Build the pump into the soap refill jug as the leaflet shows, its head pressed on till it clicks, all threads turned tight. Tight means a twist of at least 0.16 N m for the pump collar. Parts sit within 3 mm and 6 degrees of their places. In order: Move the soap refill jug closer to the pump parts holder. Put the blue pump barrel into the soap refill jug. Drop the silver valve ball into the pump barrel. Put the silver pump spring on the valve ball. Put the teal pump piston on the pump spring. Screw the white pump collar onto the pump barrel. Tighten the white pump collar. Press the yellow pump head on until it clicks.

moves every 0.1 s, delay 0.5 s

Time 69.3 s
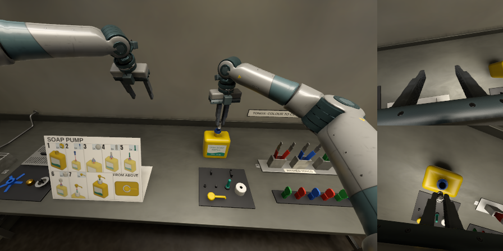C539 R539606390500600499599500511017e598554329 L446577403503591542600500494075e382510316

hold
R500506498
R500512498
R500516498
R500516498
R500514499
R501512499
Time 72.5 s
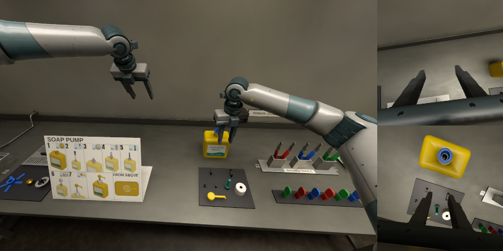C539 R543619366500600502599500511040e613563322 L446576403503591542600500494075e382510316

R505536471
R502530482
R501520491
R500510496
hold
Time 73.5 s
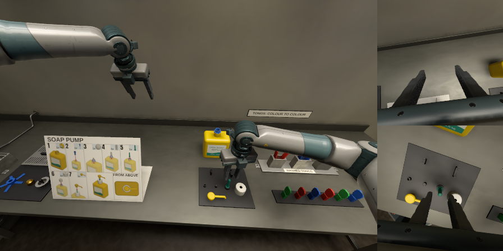C539 R547644338500600501599500511040e627579309 L446577403503591542600500494075e382510317

R500522499
R500522498
R500518499
R500510499
hold
hold
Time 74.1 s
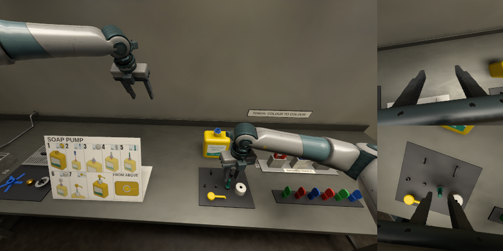C539 R547647338500600500599500511040e627581308 L446577403503591542600500494075e382510317

hold
R500499499500500500468
hold
hold
hold
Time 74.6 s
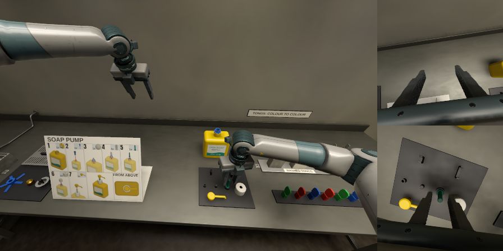C539 R547654338500600500599500511040e626584307 L446577403503591542600500494075e382510317

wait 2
R500498499
R500491499
R500481500
R500467501
R499455504
R498447512
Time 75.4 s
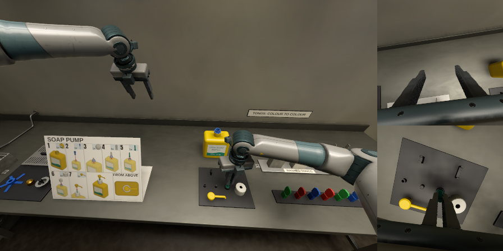C539 R547654338500600500599500511011e626584307 L446577403503591542600500494075e382510317

R496444522
R495446532
R494448539
R493451542
R493452544
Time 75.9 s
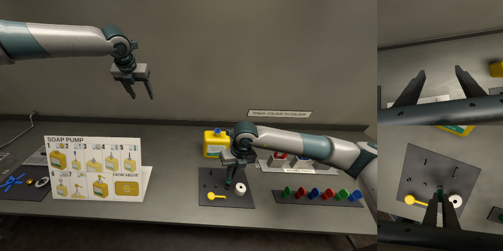C539 R547643339500600501599500511011e626579309 L446577403503591542600500494075e382510317

R493454545500500500500e475464520
R492457548e474459519
R492462552e469463519
R491469556
R491479557
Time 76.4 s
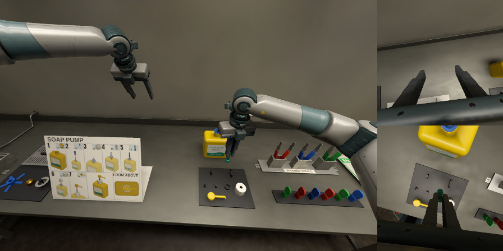C539 R545620355500600500599500511011e621566316 L446577403502591542600500494075e382510316

R492488554
R494494544
R496497532
R498499517
hold
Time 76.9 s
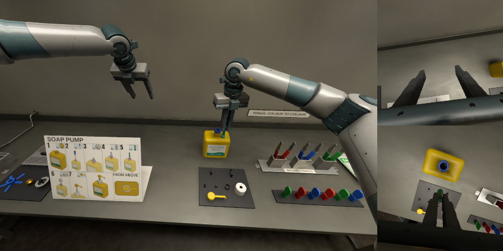C539 R541603377500600499599501511011e609551325 L446576403502591542600500494075e382510316

hold
R501500499
hold
hold
hold
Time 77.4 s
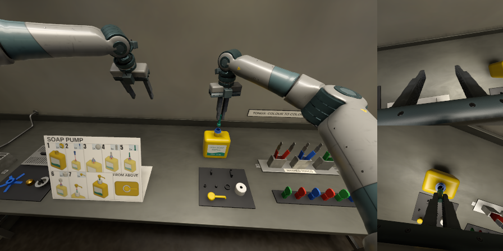C539 R539601393500600499599500511011e596548330 L446576403503591542600500494075e382510316

R500507498
R501514498
R501518498
R501517499
R501516499
R501516498
R501516498
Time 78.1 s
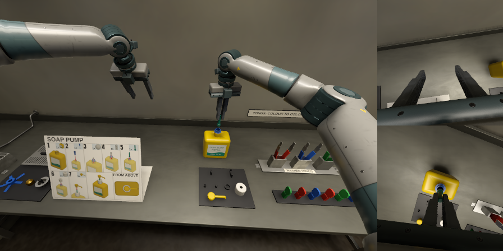C539 R539602393500600500599500511011e595548331 L446576403503591542600500494075e382510316

R500514498
R500509499
hold
hold
hold
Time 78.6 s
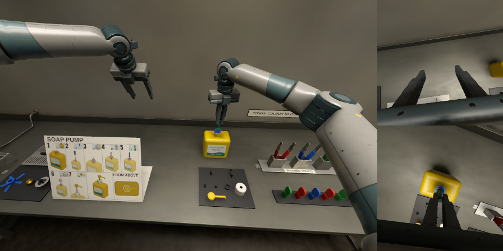C539 R539609393500600500599500511011e596552330 L446576403503591542600500494075e382510316

R501499498500500500540
R501499498500500500540
R501499499500500500540
R500499499500500501524
hold
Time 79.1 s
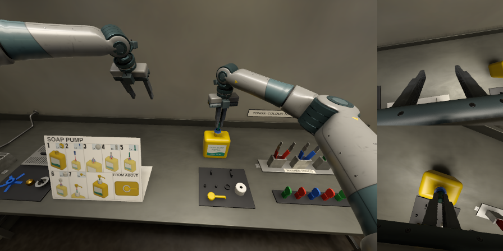C539 R539614393500600500599500511011e596555330 L446576403503591542600500494075e382510316

hold
R501498498
R501490498
R502482495
R507478482501498500500
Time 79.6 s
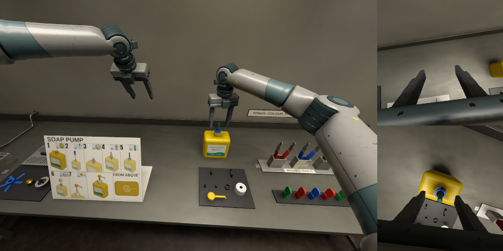C539 R539614393500600500599500511074e596555330 L446576403503591542600500494075e382510316

R513481465501496500500
R519491451500494500500
R523504442500493500500
R523518440499492500500
R522528442499492500500
R520536445499492500500
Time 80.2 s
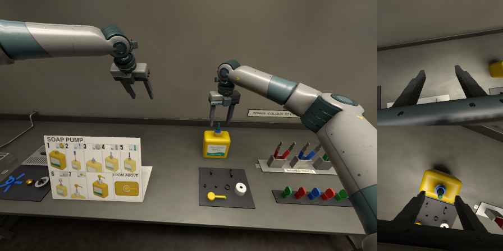C539 R540609391499600500599501512074e598553329 L446576403503591542600500494075e382510316

R519541448499492500500
R518544450499492500500
R518545451499493500500
R517545451499493500500
R517545452499493500500
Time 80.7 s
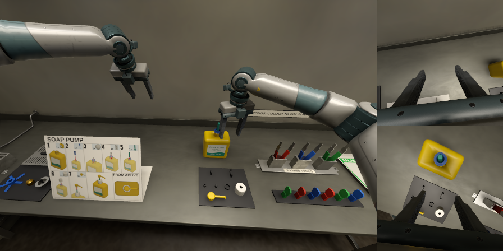C539 R548612369500600501597500522074e617556320 L446576403503591542600500494075e382510316

R515546458499492500500
R512547466499493500500
R507540477500494500500
R504531486500496500500
R502517493
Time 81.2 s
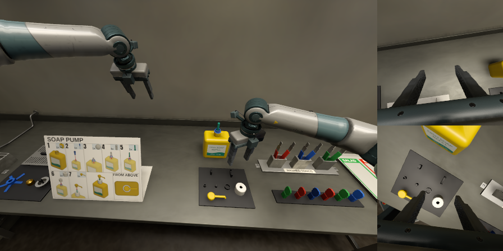C539 R556631347500600501594500533074e631567308 L446576403503591542600500494075e382510316

hold
R500501499
hold
hold
hold
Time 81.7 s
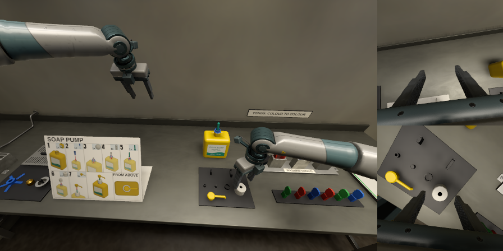C539 R560650334500600500591500542074e637576299 L446576403503591542600500494075e382510317

hold
R499499500
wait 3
R500505499
R500511499
R500519499
R500522499
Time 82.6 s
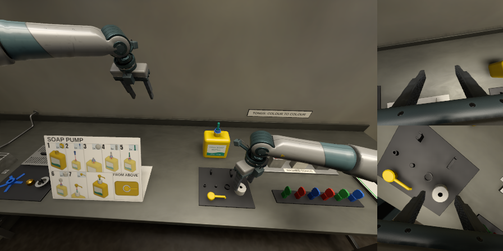C539 R560652334500600500590500543074e638577298 L446576403503591542600500494075e382510317

R500521499e497508500
R500517499
R500510499
hold
hold
R499500499
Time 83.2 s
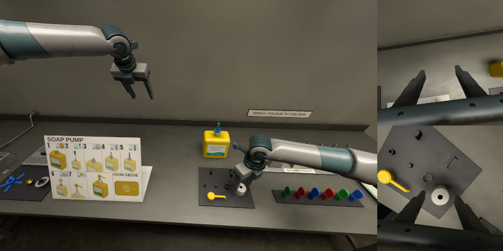C539 R561657334500600500590500543074e637580298 L446576403503591542600500494075e382510317

hold
hold
R500499499
R500499499500500500465
hold
hold
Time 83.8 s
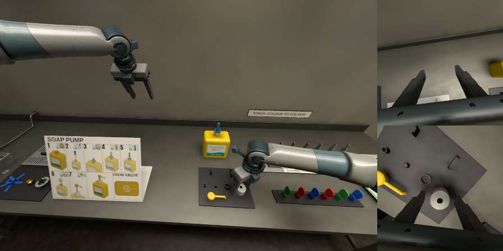C539 R561662334500600500590500543074e637582298 L446577403503591542600500494075e382510317

hold
hold
hold
R500497499
R500491499
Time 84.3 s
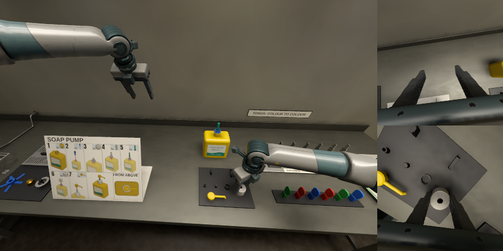C539 R561662334500600500590500543046e637582298 L446577403503591542600500494075e382510317

R500482499
R499470500
R499459503
R497451509
R494447517
R490447526
R488450533
R487452537
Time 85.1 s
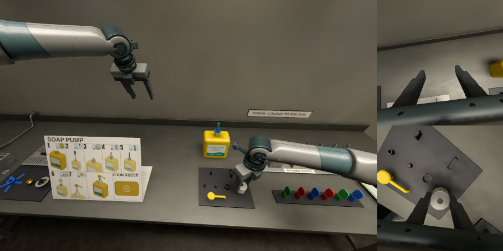C539 R560656334500600500590500543046e637580298 L446576403502591542600500494075e382510317

R486453539
R486454539
R487454540
R487454540
R487455540e471472523
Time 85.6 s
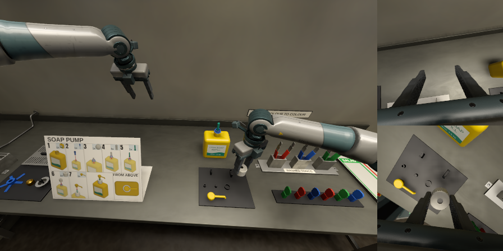C539 R557634344500600500590500543046e634569305 L446577403502591542600500494075e382510317

R486458538
R488463536
R490472529
R492482522
R496491512
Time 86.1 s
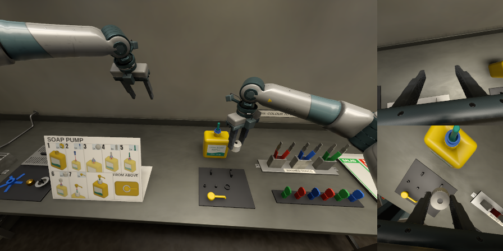C539 R552614362500600499590501543046e624559315 L446576403502591542600500494075e382510316

hold
hold
hold
hold
hold
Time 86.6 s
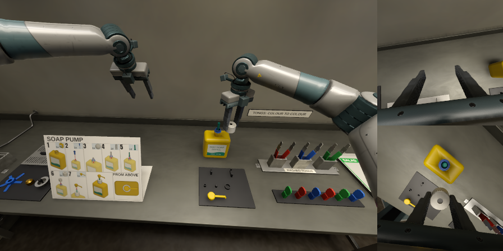C539 R547600376500600500590500543046e613549322 L446576403503591542600500494075e382510316

hold
R501500498
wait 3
R496499507
R491500518
R483501532
R479503541
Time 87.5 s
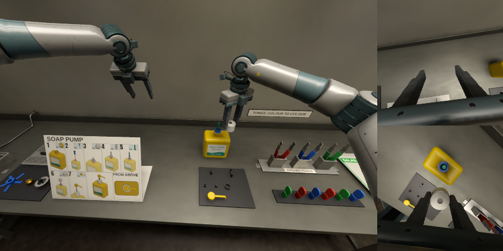C539 R547600377500600500590500543046e612548323 L446576403503591542600500494075e382510316

R481511537
R486519527
R493525514
R498526505
R501521500
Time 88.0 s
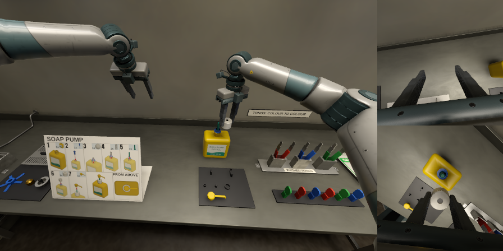C539 R543601384499600499590501543046e607548326 L446576403502591542600500494075e382510316

R501517499
R500513499
R500513499
R500514498
R500515498
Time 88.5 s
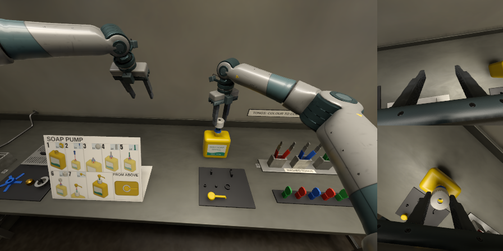C539 R539610393500600500590500543046e596551330 L446576403503591542600500494075e382510316

R501514498
R501512499
R501508499
hold
hold
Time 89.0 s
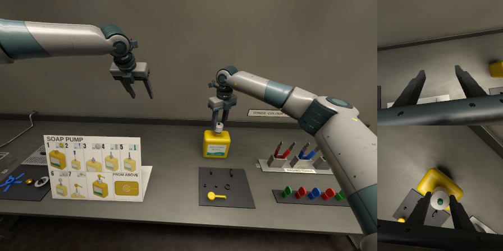C539 R539617393500600500590500543046e597555330 L446576403503591542600500494075e382510316

R500501499500521500500
R500501499500543500500
R500501499500559500500
R500501499500562500500
R500501499500551500500
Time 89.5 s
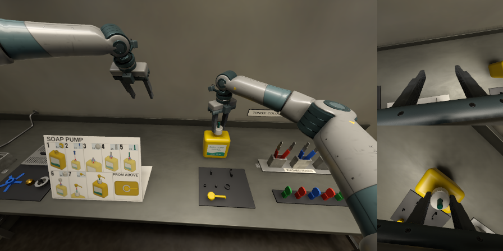C539 R539620393500600500590500543046e597558330 L446576403503591542600500494075e382510316

R500501499500537500500
R500501499500527500500
R500501499500523500500
R499501499500522500500
R499501499500525500500
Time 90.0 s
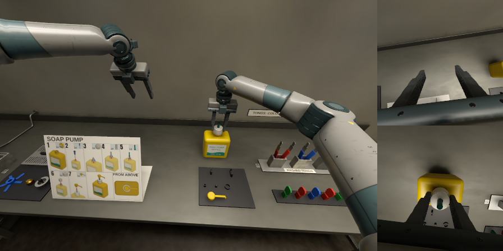C539 R539621394500600500597500478046e596559330 L446576403503591542600500494075e382510316

R499501499500537500500
R499501499500550500500
R499501499500560500500
R499501499500564500500
R499501499500565500500
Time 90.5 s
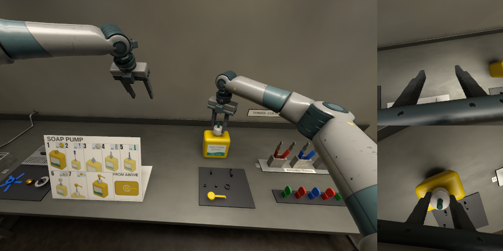C539 R539621394500600500581500441046e596559330 L446576403503591542600500494075e382510316

R499501499500563500500
R499501499500551500500
R499501499500538500500
R499501499500528500500
R499501499500524500500
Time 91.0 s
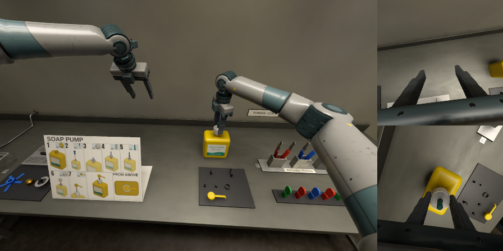C539 R539621394500600500515500401046e596560330 L446576403503591542600500494075e382510316

R499501499500522500500
R499501499500524500500
R499501499500536500500
R499501499500550500500
R499501499500560500500
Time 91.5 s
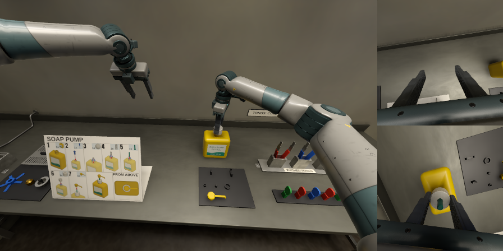C539 R539621394500600500452500412046e596561330 L446576403503591542600500494075e382510316

R499501500500564500500
R500501500500565500500
R500501499500566500500
R500501499500566500500
R500501499500563500500e495511500
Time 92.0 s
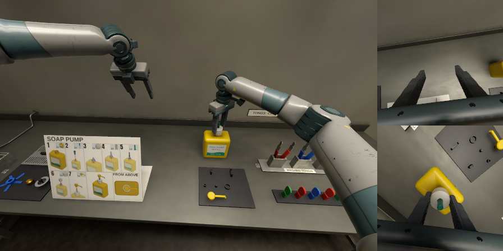C539 R539621393500600500414500449046e596562330 L446576403503591542600500494075e382510316

R500501499500551500500
R500501499500537500500
R500501499500528500500
R500501499500524500500
R500501499500523500500
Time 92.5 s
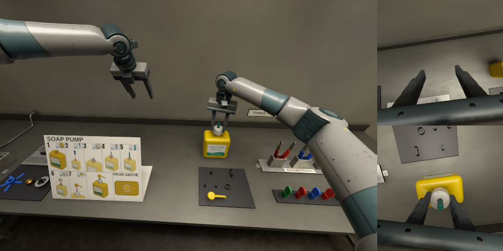C539 R539621393500600500409500542046e596564330 L446576403503591542600500494075e382510316

R500501499500524500500
R500501499500536500500
R500501499500550500500
R500501499500560500500
R500501499500561500500
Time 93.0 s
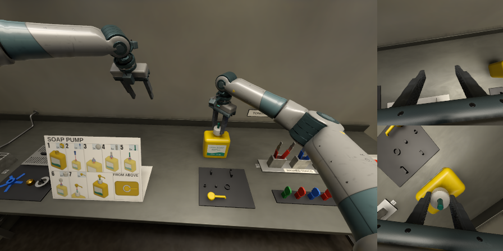C539 R539622393500600500443500582046e595567330 L446576403503591542600500494075e382510317

R500501499500544500500
hold
hold
hold
R500501499500501500500
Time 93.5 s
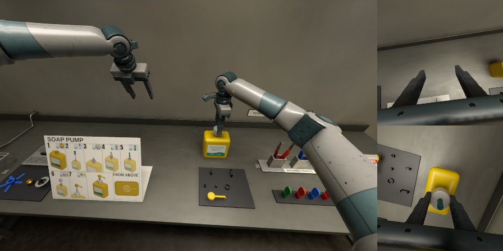C539 R539622393500600500504500600046e594569330 L446576403503591542600500494075e382510316

hold
hold
R500499499500500500500
hold
hold
hold
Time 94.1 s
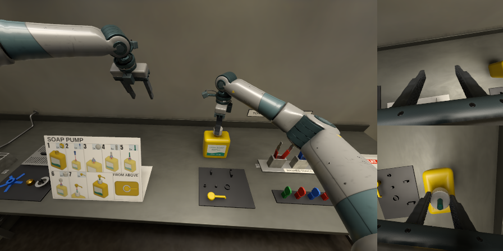C539 R539622394500600500533500594046e594570330 L446576403503591542600500494075e382510316

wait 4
R500499499500500500512
hold
hold
hold
R501499498500495500500
R501500498500476500500
R501501499500454500500
R501501499500440500500
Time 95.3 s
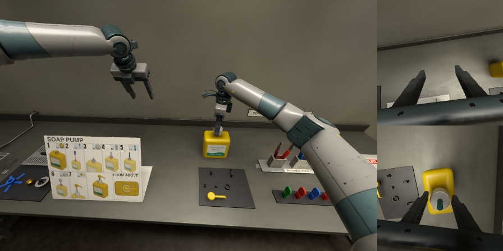C539 R539622393500600500533500594058e594570330 L446576403503591542600500494075e382510316

R501500499500435500500
R501499498500433500500
R501498499500433500500
R501499498500433500500
R500499499500433501500
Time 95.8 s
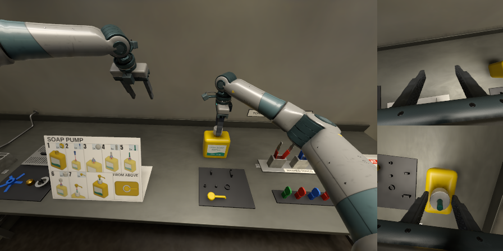C539 R539622393500600500499500600058e594569330 L446576403503591542600500494075e382510316

R500500499500432501500
R500499499500432500500
R501499498500433500500
R501498499500433500500
R500499499500433500500
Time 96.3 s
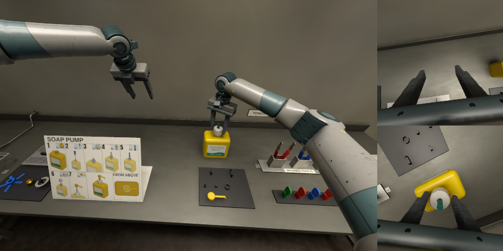C539 R539622393501600500415501553058e595566330 L446576403503591542600500494075e382510316

R500499499500433500500
R500499498500433500500
R501498499500433501500
R501499499500432500500
R501499499500432500500
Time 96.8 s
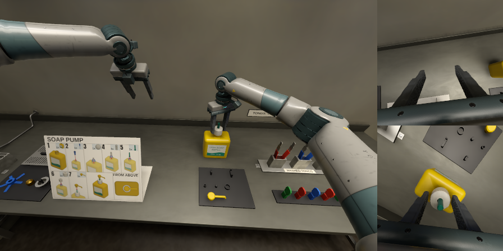C539 R539622393501600500410500456058e596564330 L446576403503591542600500494075e382510316

R500499498500433500500
R500499498500433500500
R500499498500433500500
R501499499500433500500
R501499499500433500500
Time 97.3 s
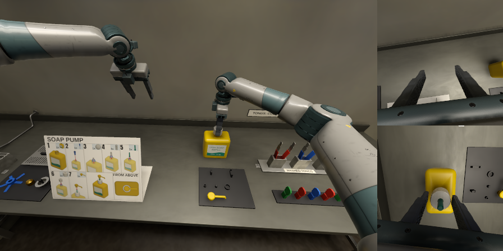C539 R539622393500600500491500400058e596561330 L446576403503591542600500494075e382510316

R501499499500433500500
R500499499500433500500
R500499499500438500500
R500499499500457500500
hold
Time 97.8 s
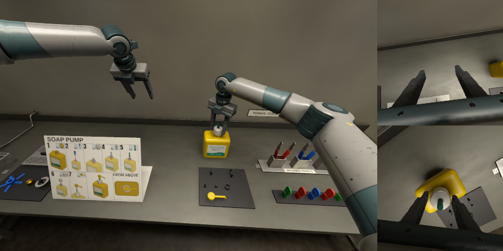C539 R539622393500600500580500440058e597560330 L446576403503591542600500494075e382510316

R501499498500493500500
hold
hold
R500499499500500500481
R500499499
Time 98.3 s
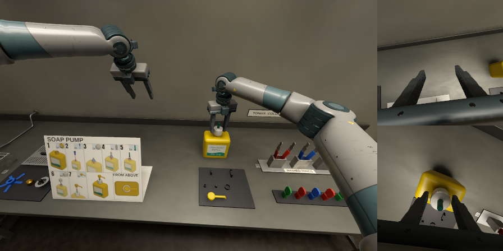C539 R539622393500600500598500521058e597559330 L446576403503591542600500494075e382510316

hold
hold
hold
R500499499500514500500
R500499499500536500500
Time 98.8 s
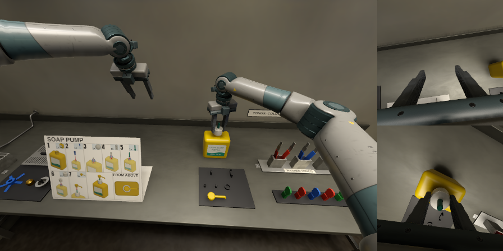C539 R539622393500600500597500524046e597559330 L446576403503591542600500494075e382510316

R500499499500555500500
R500499499500564500500
R500499499500567500500
R500499499500567500500
R500499499500558500500
R500499499500543500500
R500499499500531500500
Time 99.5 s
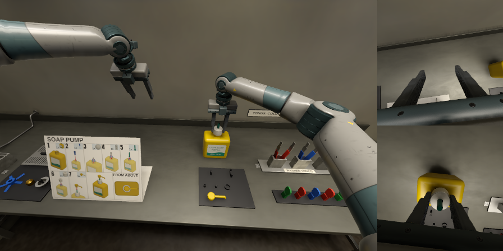C539 R539622393500600500598500480046e597559330 L446576403503591542600500494075e382510316

R500499499500525500500
R500499499500523500500
R500499499500522500500
R500499499500531500500
R500499499500546500500e495508501
